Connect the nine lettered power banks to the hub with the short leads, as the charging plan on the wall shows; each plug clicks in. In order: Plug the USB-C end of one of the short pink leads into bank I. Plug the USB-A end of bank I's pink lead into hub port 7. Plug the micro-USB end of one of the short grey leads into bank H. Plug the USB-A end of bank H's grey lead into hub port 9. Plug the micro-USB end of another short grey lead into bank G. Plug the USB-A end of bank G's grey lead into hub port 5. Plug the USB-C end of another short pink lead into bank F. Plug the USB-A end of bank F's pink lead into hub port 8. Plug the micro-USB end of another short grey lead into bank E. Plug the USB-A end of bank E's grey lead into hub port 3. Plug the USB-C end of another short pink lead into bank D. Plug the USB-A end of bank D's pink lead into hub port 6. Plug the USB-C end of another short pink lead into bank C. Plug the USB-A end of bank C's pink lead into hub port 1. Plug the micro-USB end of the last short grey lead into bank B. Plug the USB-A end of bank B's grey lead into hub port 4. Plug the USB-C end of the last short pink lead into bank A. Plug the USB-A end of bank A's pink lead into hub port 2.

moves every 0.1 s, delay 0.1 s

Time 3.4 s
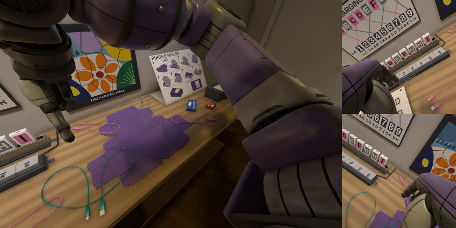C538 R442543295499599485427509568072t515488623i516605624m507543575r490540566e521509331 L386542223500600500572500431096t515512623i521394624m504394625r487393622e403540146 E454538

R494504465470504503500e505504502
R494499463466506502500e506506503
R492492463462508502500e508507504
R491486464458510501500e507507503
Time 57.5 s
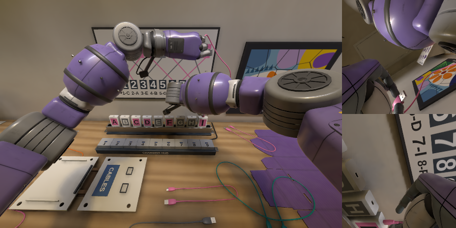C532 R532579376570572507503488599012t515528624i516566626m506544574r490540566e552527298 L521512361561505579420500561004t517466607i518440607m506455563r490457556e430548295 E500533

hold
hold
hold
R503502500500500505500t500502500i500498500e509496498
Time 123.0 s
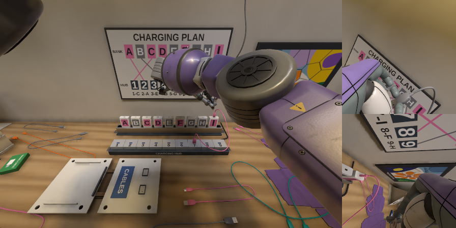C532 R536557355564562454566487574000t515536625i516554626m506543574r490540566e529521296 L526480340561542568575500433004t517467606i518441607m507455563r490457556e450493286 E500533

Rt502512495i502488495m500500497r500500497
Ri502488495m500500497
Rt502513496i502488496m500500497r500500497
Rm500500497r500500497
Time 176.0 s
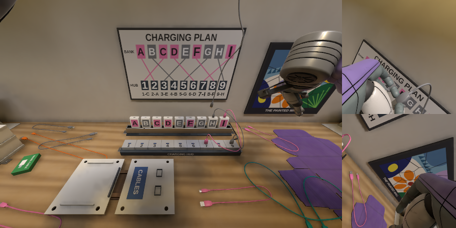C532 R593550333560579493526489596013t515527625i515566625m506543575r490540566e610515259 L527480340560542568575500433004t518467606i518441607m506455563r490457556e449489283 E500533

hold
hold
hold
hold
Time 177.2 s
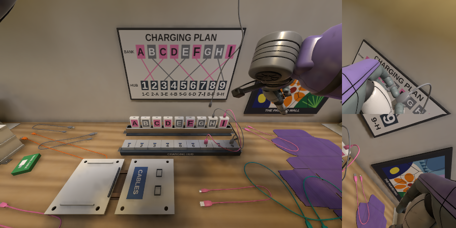C532 R581548333563576487531490595013t515527625i515566625m506543575r490540566e599509271 L527480340560542568575500434004t518467606i518441607m506455563r490457556e449489283 E500533

R434494500496509494500e427466530
R435493500496509493500e420466521
R439494502496508494500e420475514
R442496505497507494500e424486509
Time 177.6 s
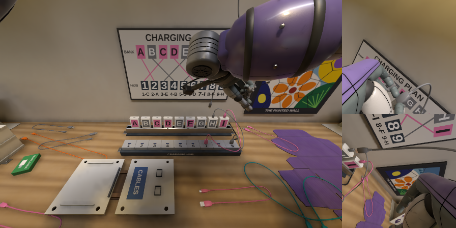C532 R552545333568568474543492590013t515527625i515566625m506543575r490540566e570497284 L527480340560542568575500434004t518467606i518441607m506455563r490457556e449489283 E500533

R454497514498505496500e437500509
R465500524
R476503532499501500500
R481504535
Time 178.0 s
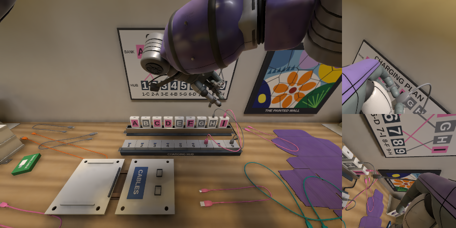C532 R532543338570563466549492587013t515527625i515566625m506543575r490540566e544496288 L527480340560542568575500434004t518467606i518441607m506455563r490457556e449489283 E500533

R482504537e466534512
R484504535e466538510
R488504528e470536506
R493503520501499499500e474527502
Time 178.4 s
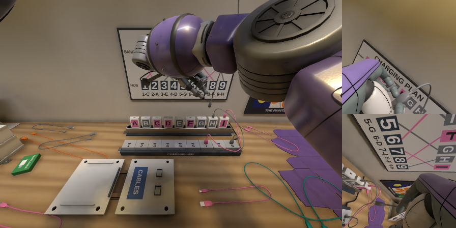C532 R525545350569563465550493586013t515527625i515566625m506543575r490540566e528509292 L527480340560542568575500434004t518467606i518441607m506455563r490457556e449489283 E500533

R497502511e485516500
hold
hold
hold
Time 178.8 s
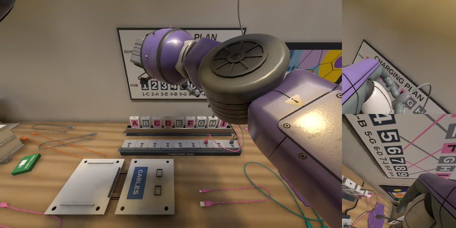C532 R522546357570563466550492586013t515527625i515566625m506543575r490540566e521517293 L527480340560542568575500434004t518467606i518441607m506455563r490457556e449489283 E500533

hold
hold
R504503501501499501500
R509506501502497502500
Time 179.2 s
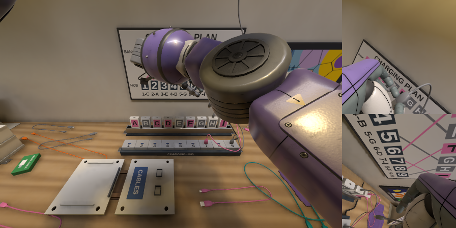C532 R522546357570563466549492587013t515527625i515566625m506543575r490540566e521516293 L527480340560542568575500433004t518467606i518441607m506455563r490457556e449489283 E500533

R515510502504495504500e539492508
R518513502505495505500t500501500e541492506
R518514500504496504500t500506499i500496499m500500499r500500499
R515513498502497502500t500501500i500499500r499500500
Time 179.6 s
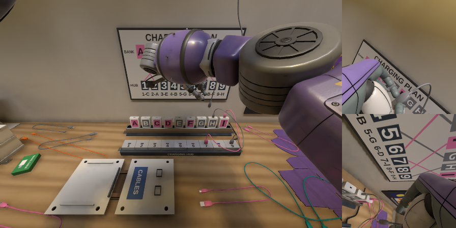C532 R527550358569567473545490589013t515527625i515566625m506543575r490540566e534513295 L527480340560542568575500433004t518467606i518441607m506455563r490457556e449489283 E500533

R512512497501499501500t500504499i500497499
R511511497t500498500i500501500r500500501
R508508497m500500501
R505506498
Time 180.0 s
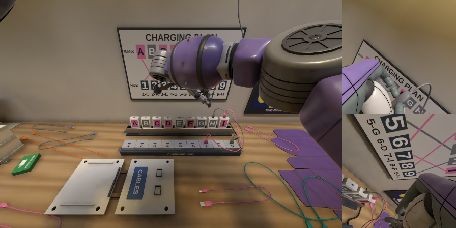C532 R533555357568569476543488590009t515530624i516564625m506543574r490540566e543513296 L527480340560542568575500433004t518467606i518441607m506455563r490457556e449489283 E500533

hold
R501501500
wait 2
R501500500
R502500500t500502500
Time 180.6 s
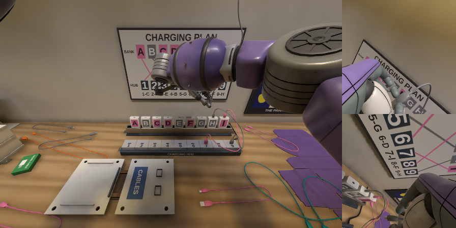C532 R534556357568569476543489590011t515528624i516565625m506543575r490540566e545513296 L527480340560542568575500433004t518467606i518441607m506455563r490457556e449489283 E500533

Rt500505500i500498500
hold
Rt500504500 Lt499492497
Rt500504500i500498500
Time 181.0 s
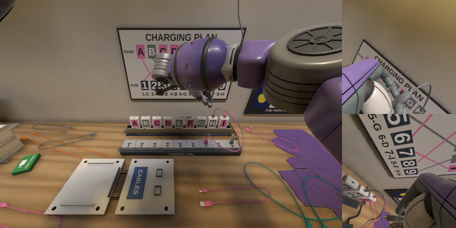C532 R534556357568569476543489590007t515532624i516564625m506543575r490540566e545513296 L527480340560542568575500433004t518467606i518441607m506455563r490457556e449489283 E500533

Ri500498500
Rt500504500i500498500
Rt500504500i500497500
hold
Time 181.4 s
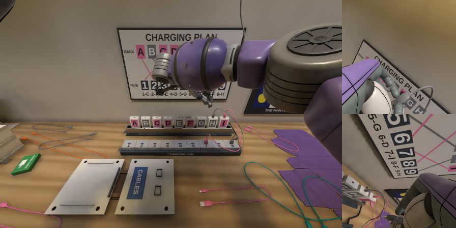C532 R534556357568569476543489590002t515536624i516562625m506543575r490540566e545513296 L527480340560542568575500433004t516467606i518441607m506455563r490457556e449489283 E500533

Rt500504500i500497500
Rt500504500i500497500
hold
Rt500501500i500499500
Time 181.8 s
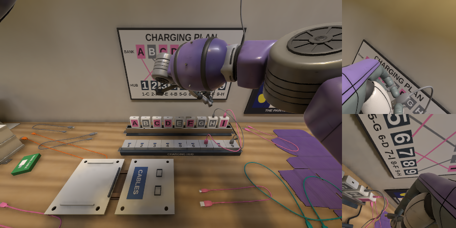C532 R534556357568569476543489590000t515540624i516559625m506543575r490540566e545513296 L527480340560542568575500433004t516467606i518441607m506455563r490457556e449489283 E500533

Rt500505498i501495498m500500498r500500498
Rt500509496i501491497m500500497r500500497
Rt501510496i502490497m500500497
Rt501511496m500500497r500500497
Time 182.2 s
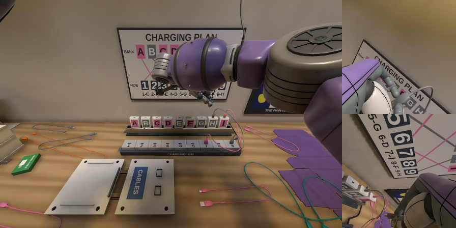C532 R534556357568569476543489590000t515541624i516558625m506544573r490540565e545513296 L527480340560542568575500433004t516467606i518441607m506455563r490457556e449489283 E500533

Rm500500497r500500497
Rm500500497
Ri501490496m500500497r500500497
Lt502492497
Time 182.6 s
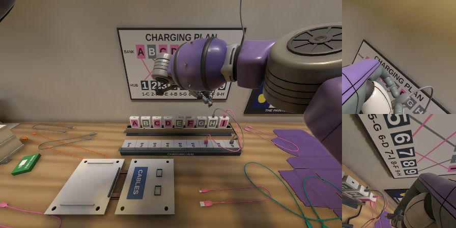C532 R534556357568569476543489590000t515541624i517558625m506544570r490540561e545513296 L527480340560542568575500433004t516467606i518441607m506455563r490457556e449489283 E500533

R500501501500499500500m500500497r500501497 L500501501
R500505505500496499500 L498506504
R499511511500492498500m500500497r500501498 L496513508
R499519519501487497500 L494522515
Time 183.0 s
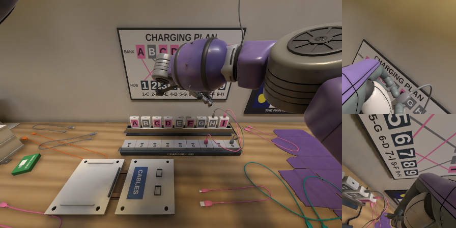C532 R534557358569569478541488590000t515541624i516558625m506544566r490541558e546514296 L526481341560542568575500434004t517467607i518441607m506455563r490457556e448490283 E500533

R498525525501482495500m500501497r500501498 L491530521
R499529528501479494500 L490534523e486519511
R499529528501479495500 L490535524e486519510
R500526522501483496500e509518503 L490534523e487519509
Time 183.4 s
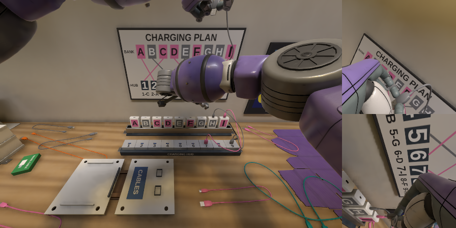C532 R534566368577564495519486597000t515541624i516558625m506545563r490542556e547518297 L523492348560542568575500433004t517467607i518441607m506455563r490457556e444496287 E500533

R500523516501488497500 L490534523e488520509
R500521509501493499500 L489534523e489519508
R500518504 L490533522
R500514500 L492527517
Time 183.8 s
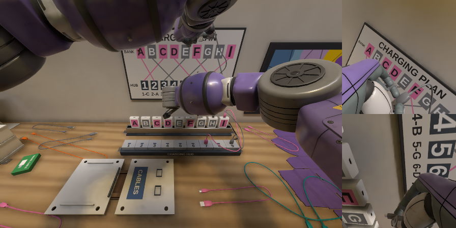C532 R534576375579561509500484599000t515541624i516558625m506545563r490542556e549525298 L519506358560542568575500433004t517467607i518441607m506455563r490457556e439504291 E500533

R500509500e501509501 L495518512
R500504500e502508501 L497508506
Rt502510497r500501500
hold
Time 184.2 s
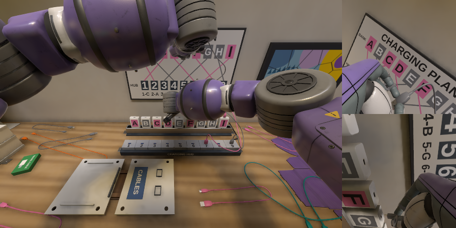C532 R534580376579561510500484599000t515541624i516558625m506545563r490542556e549528299 L517514363560542568575500433004t517467607i518441607m506455563r490457556e437510293 E500533

hold
hold
hold
hold
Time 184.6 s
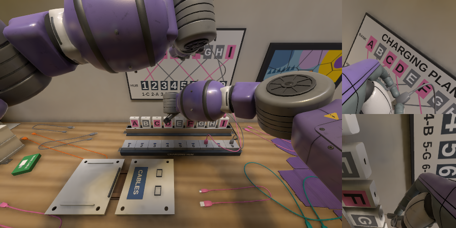C532 R534580376579561510500484599000t516541624i516557625m506545563r490543556e549529299 L517514363560542568575500433004t517467607i518441607m506455563r490457556e437510293 E500533

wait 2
R500500500498500500500
R500501500496499500500
R500501499495498500500
R501501499495498500500
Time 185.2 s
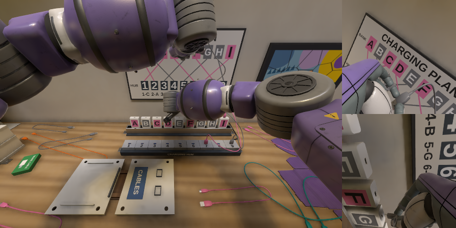C532 R534580375579561509499488599000t516541624i516557625m506545563r490543556e549529299 L517514363560542568575500433004t517467607i518441607m506455563r490457556e437510293 E500533

hold
hold
hold
R499500501
hold
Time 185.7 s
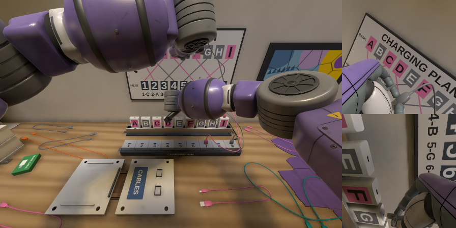C532 R534581375578562508497491600000t516541624i516557625m506545563r490543556e550528299 L517514363560542568575500433004t517467607i518441607m506455563r490457556e437510293 E500533

hold
R500501500
R500502500
R500503500
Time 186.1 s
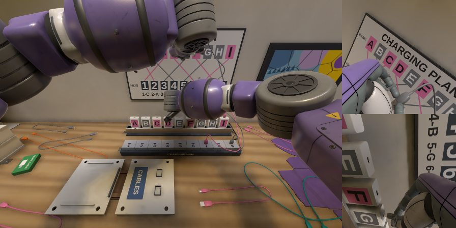C532 R534581375578562508497491600000t516541624i516557625m506545563r490543556e550529299 L517514363560542568575500433004t517467607i518441607m506455563r490457556e437510293 E500533

R500503500
R500503500
hold
hold
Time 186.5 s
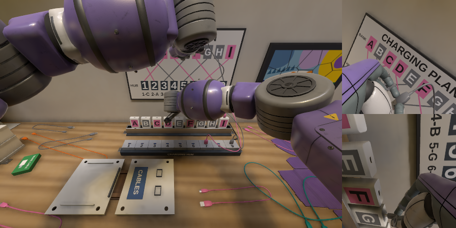C532 R534582376578562508497491600000t515541624i516558625m506545563r490543556e549529299 L517514363560542568575500433004t517467607i518441607m506455563r490457556e437510293 E500533

L501500500
Rt503510496i501491497
hold
R500499500
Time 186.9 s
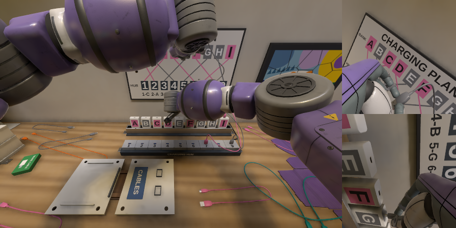C532 R534582376578562508497491600000t515541624i516558625m506545563r490543556e549529299 L517514363560542568575500433004t517467607i518441607m506455563r490457556e437510293 E500533

R500497500
hold
R501498500
hold
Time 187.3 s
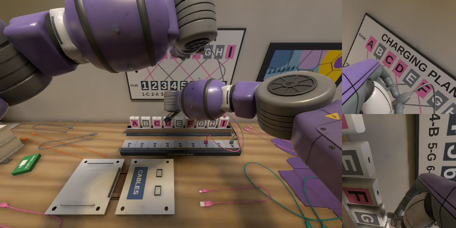C532 R534581375578562508497491600000t516541624i516558625m506545563r490543556e550529299 L517514363560542568575500433004t517467607i518441607m506455563r490457556e437510293 E500533

R501500500
R500501500
R500502500
R500503500
